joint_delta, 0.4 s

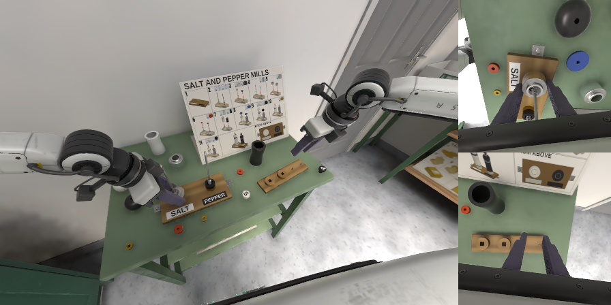R joints 119 73 -122 116 -93 68 31, 465 -339 87, 29 6 -96, 21 -98 1, 34. L joints 114 41 -126 123 -90 45 16, 409 95 42, 16 -30 -94, 89 46 0, 52. Torso joints 359. Base. Camera 148 -17 469, 68 -14 -72, -21 -98 0

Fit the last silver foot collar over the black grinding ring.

L503505499505501502499515 B500500500
